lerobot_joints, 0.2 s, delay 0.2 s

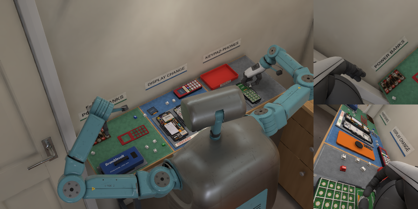R joints 69 84 -69 72 129 -74 -81, 426 -519 49, -1 4 -100, 49 87 3, 0, tips 17 35 106, 19 56 108, 6 45 63. L joints 121 69 -67 123 91 -101 52, 413 299 324, 0 0 -100, -100 0 0, 96, tips 15 12 123, 21 -106 124, 4 -106 125. Torso joints 283. Base. Camera -590 612 1551, 58 -33 -74, -53 -84 -4
{"right_j1.pos": 69.2, "right_j2.pos": 84.0, "right_j3.pos": -69.1, "right_j4.pos": 72.2, "right_j5.pos": 128.6, "right_j6.pos": -74.1, "right_j7.pos": -81.3, "right_grip.pos": 0, "right_thumb_x.pos": 17.4, "right_thumb_y.pos": 35.4, "right_thumb_z.pos": 106.1, "right_index_x.pos": 18.9, "right_index_y.pos": 55.8, "right_index_z.pos": 108.1, "right_middle_x.pos": 6.1, "right_middle_y.pos": 44.9, "right_middle_z.pos": 62.5, "left_j1.pos": 120.9, "left_j2.pos": 69.3, "left_j3.pos": -66.8, "left_j4.pos": 122.7, "left_j5.pos": 90.9, "left_j6.pos": -100.8, "left_j7.pos": 52.4, "left_grip.pos": 100, "left_thumb_x.pos": 15.2, "left_thumb_y.pos": 12.0, "left_thumb_z.pos": 123.1, "left_index_x.pos": 21.2, "left_index_y.pos": -105.7, "left_index_z.pos": 124.2, "left_middle_x.pos": 4.1, "left_middle_y.pos": -106.2, "left_middle_z.pos": 125.3, "t1.pos": 283.4, "forward.pos": 0.0, "left.pos": 0.0, "turn_left.pos": 0.0}

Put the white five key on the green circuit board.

{"right_j1.pos": 75.4, "right_j2.pos": 78.7, "right_j3.pos": -73.4, "right_j4.pos": 65.3, "right_j5.pos": 126.9, "right_j6.pos": -87.7, "right_j7.pos": -95.8, "right_grip.pos": 0, "right_thumb_x.pos": 17.8, "right_thumb_y.pos": 40.1, "right_thumb_z.pos": 103.7, "right_index_x.pos": 19.2, "right_index_y.pos": 51.6, "right_index_z.pos": 105.5, "right_middle_x.pos": 6.1, "right_middle_y.pos": 44.9, "right_middle_z.pos": 62.4, "left_j1.pos": 120.7, "left_j2.pos": 69.5, "left_j3.pos": -66.9, "left_j4.pos": 122.8, "left_j5.pos": 90.8, "left_j6.pos": -100.6, "left_j7.pos": 52.4, "left_grip.pos": 100, "left_thumb_x.pos": 15.2, "left_thumb_y.pos": 12.0, "left_thumb_z.pos": 123.1, "left_index_x.pos": 21.2, "left_index_y.pos": -105.7, "left_index_z.pos": 124.2, "left_middle_x.pos": 4.1, "left_middle_y.pos": -106.2, "left_middle_z.pos": 125.3, "t1.pos": 284.5, "forward.pos": 0.0, "left.pos": 0.0, "turn_left.pos": 0.0}
